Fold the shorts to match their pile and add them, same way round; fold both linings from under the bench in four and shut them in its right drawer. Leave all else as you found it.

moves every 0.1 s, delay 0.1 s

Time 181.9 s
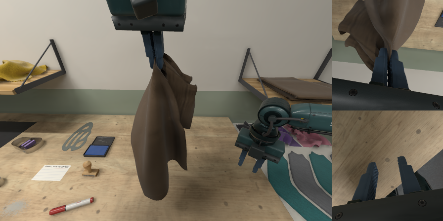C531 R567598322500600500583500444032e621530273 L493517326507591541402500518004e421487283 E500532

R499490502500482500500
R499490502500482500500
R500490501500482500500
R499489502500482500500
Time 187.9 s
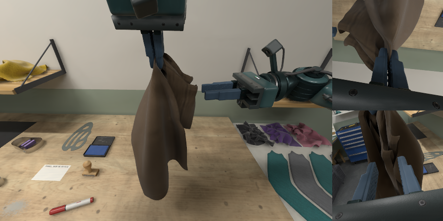C531 R520532325401510506506500600032e624540268 L493517326507591541402500518004e421487283 E500532

R490500500
R491500501
R491500500
R491501500e497496505
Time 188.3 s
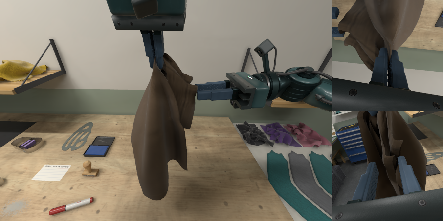C531 R516532325401510506506500600032e623540271 L493517326507591541402500518004e421487283 E500532

R491500500
R491500500
hold
R498500500
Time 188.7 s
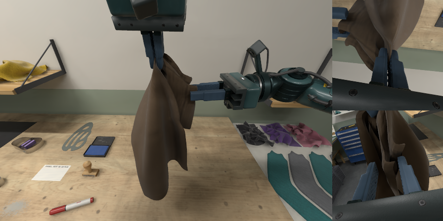C531 R513532325401510506506500600032e622539273 L493517326507591541402500518004e421487283 E500532

hold
hold
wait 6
R500500500500500500495
hold
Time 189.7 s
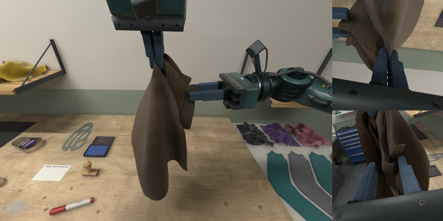C531 R513532325401510506506500600029e622539273 L493517326507591541402500518004e421487283 E500532

R500500500500500500495
R500500500500500500495
R500500499500500500495
R500500499500500500495
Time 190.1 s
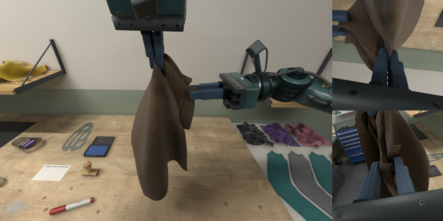C531 R513532325401510506506500600019e622539273 L493517326507591541402500518004e421487283 E500532

R500500500500500500495
hold
R500500500500500500495
hold
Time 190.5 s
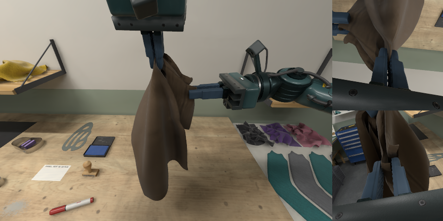C531 R513532325401510506506500600013e622539273 L493517326507591541402500518004e421487283 E500532

hold
hold
R500500500500500500493
R500500500500500500493
R500500500500500500494
